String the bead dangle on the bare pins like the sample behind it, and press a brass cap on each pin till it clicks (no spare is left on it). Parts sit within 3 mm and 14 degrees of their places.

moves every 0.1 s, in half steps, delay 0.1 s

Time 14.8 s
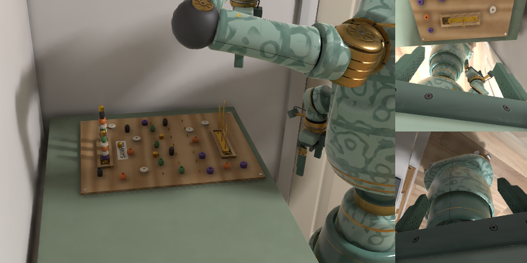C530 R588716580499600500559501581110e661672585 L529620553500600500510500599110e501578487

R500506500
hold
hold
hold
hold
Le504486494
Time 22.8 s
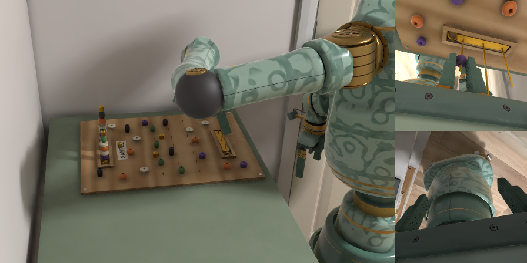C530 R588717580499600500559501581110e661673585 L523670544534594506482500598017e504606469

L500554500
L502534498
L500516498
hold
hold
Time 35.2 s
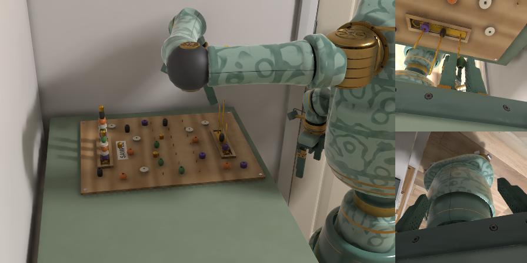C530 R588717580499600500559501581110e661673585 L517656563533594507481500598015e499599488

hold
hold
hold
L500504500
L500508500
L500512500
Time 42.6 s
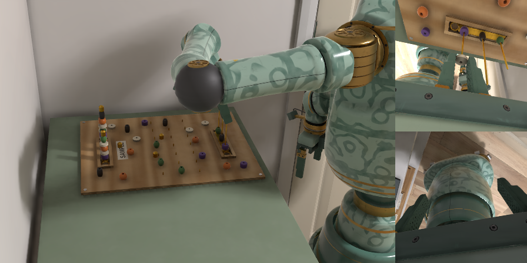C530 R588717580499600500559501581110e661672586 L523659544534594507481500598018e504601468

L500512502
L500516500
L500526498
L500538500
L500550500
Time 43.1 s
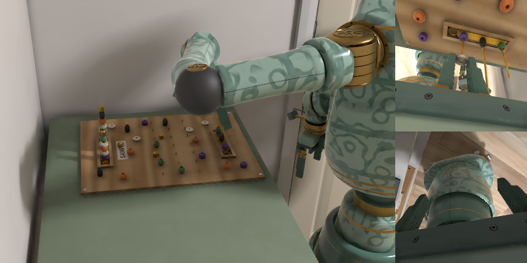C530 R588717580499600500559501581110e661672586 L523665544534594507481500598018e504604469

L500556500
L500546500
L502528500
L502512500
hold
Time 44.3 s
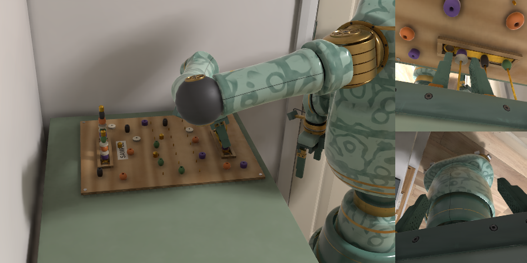C530 R588717580499600500559501581110e661672586 L523676544534594507482500598028e504608470

L468488490
L448486472
L436486456
L446492458
L466502470
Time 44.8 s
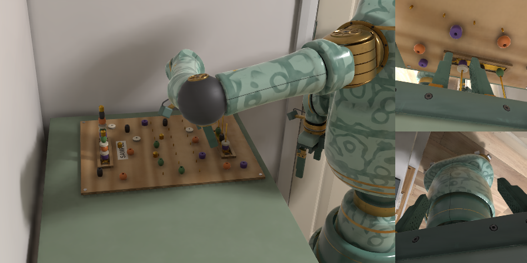C530 R588717580499600500559501581110e661672586 L511673538534594507481499598028e506605464

L484506486
L496502496
hold
hold
L502516500
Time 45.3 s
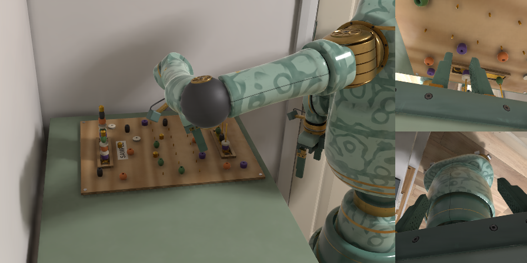C530 R588717580499600500559501581110e661672586 L508673535534594507482500598028e507605463

L502532500
L502534500
L500526500
L500514500
hold
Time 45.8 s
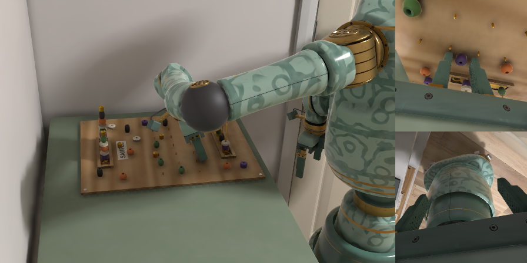C530 R588717580499600500559501581110e661672586 L508680535534594507482500598028e507608464

hold
L502498500500500502471
hold
hold
hold
L500496500
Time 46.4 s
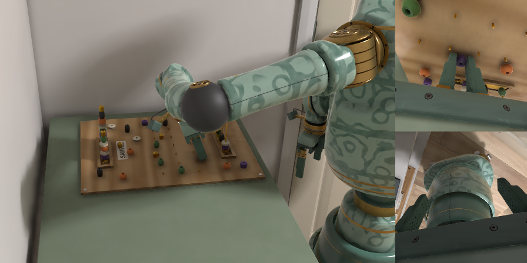C530 R588717580499600500559501581110e661672586 L509680535533594507482500598016e507608464

L500482500
L502466506
L506444530
L512432556
L518430576
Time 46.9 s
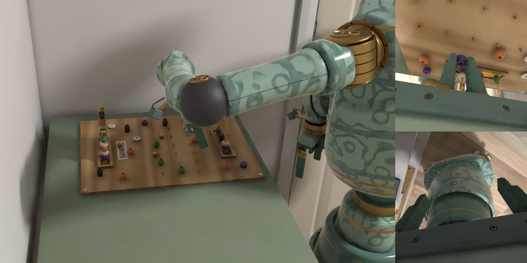C530 R588717580499600500559500581110e661672586 L510669541533594507482499598016e505605467

L524436584
L530442588
L534452582
L532472562
L528490536
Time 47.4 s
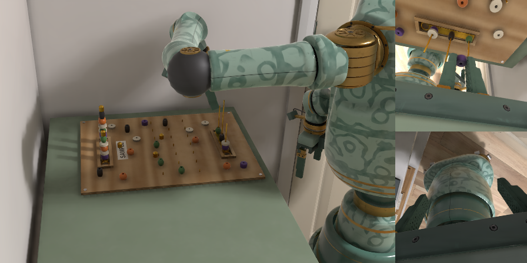C530 R588717580499600500559501581110e661672586 L517656562533594506482500598016e499600486

L518498514
hold
hold
L500500500
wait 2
L500504500
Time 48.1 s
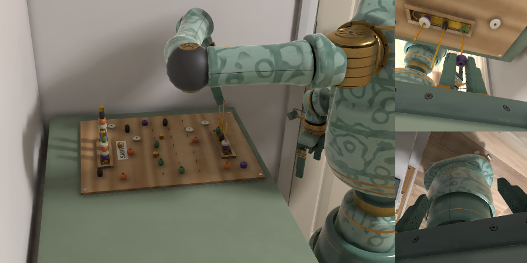C530 R588717580499600500559501581110e661672586 L519656564533594507482500598016e499600488

L500510500
L500514500
L500516500
L502528500
L502542500
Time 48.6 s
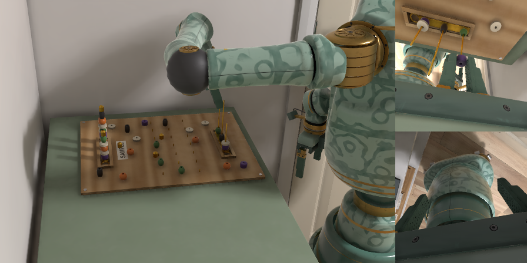C530 R588717580499600500559501581110e661672586 L519661564533594506482500598016e499602488

L500554500
L500560498
L500548500
L500532500500498500500
L500514500
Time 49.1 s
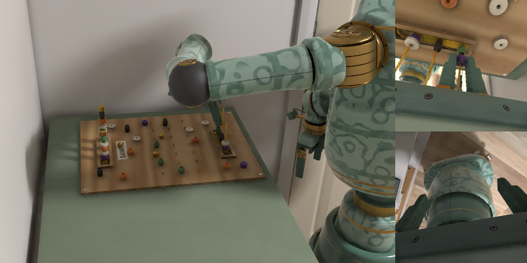C530 R588717580499600500559501581110e661672586 L519674564534594506481500598016e500609489

hold
hold
L500498500500500500512
hold
hold
hold
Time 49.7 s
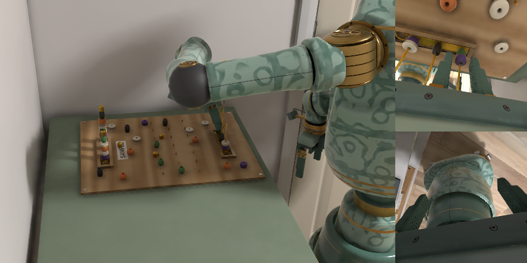C530 R588717580499600500559501581110e661672586 L519674564534594506481500598028e500610489

L500498498
L486494496
L466488490
L446488468
L434492446
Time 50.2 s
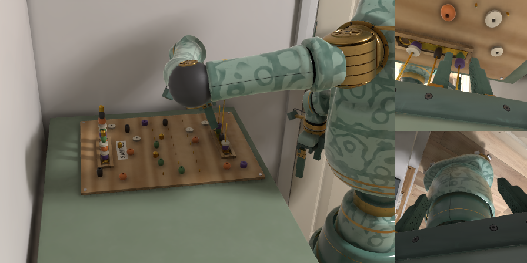C530 R588717580499600500559501581110e661672586 L513672561534594507481500598028e500608486

L446502448
L466508466
L484508484
hold
hold
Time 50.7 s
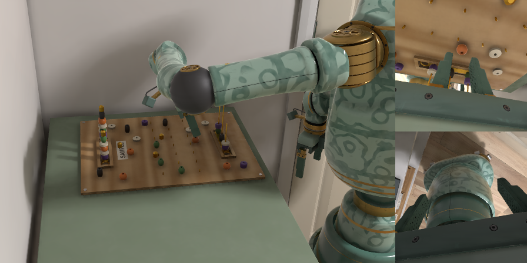C530 R588717580499600500559501581110e661672586 L504673553534594507481500598028e501608480

hold
L502516500
L502532500
L502532500
L502524500
L502514498
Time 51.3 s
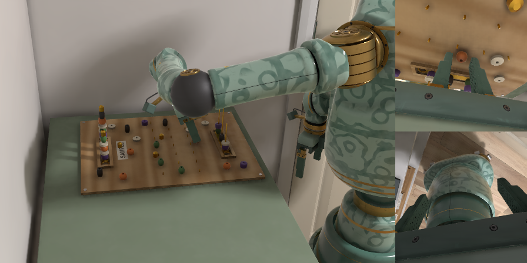C530 R588717580499600500559501581110e661672586 L504679553534594506481500598028e502611481

hold
L500500500
hold
L500498500500500500472
hold
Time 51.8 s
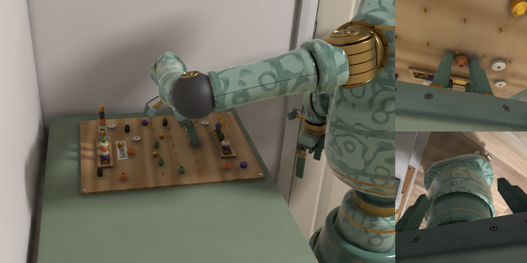C530 R588717580499600500559501581110e661672586 L504680553534594507481500598017e502611481

hold
hold
L500496500
L502484500
L504466500
L516440502
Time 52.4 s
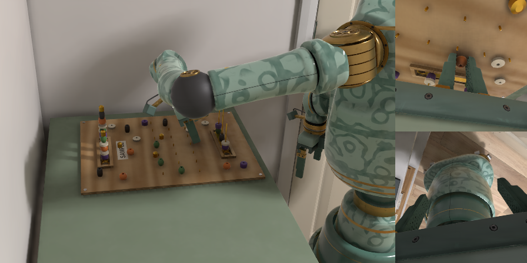C530 R588717580499600500559501581110e661672586 L504677553534594507481500598017e501610480

L528418504
L536404504
L540402504
L546408502
L550420502
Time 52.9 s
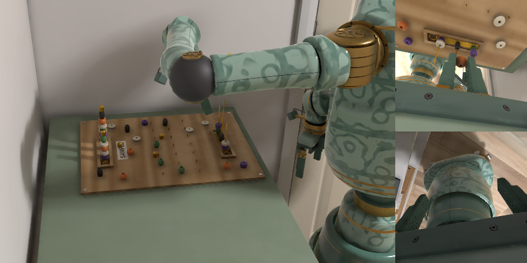C530 R588717580499600500559501581110e661672586 L514653554533594507481500598017e501598478

L548450502
L538482504
L522496504
hold
hold
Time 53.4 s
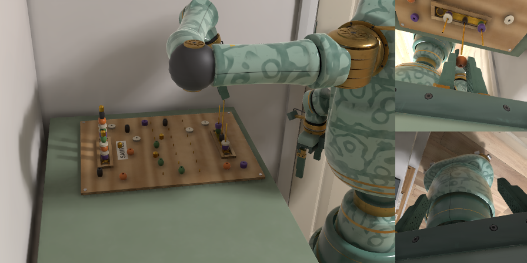C530 R588717580499600500559501581110e661672586 L522647554534594506481500598017e501595478

hold
L500506500
L500510500502500500500
L500514498
L500516498
L500530500
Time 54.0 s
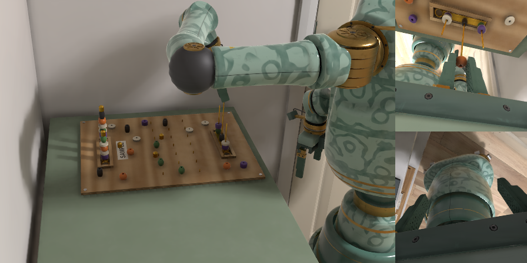C530 R588717580499600500559501581110e661672586 L522650554534594507481499598017e501596478

L500546500
L500560500
L502570500
L502572500
L500566500
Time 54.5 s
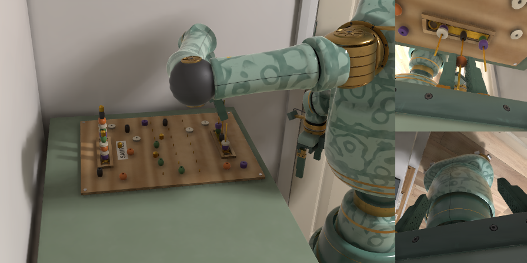C530 R588717580499600500559501581110e661672586 L522666554534594507481500598016e501605479

L500548498
L500530500
L500512500
hold
hold
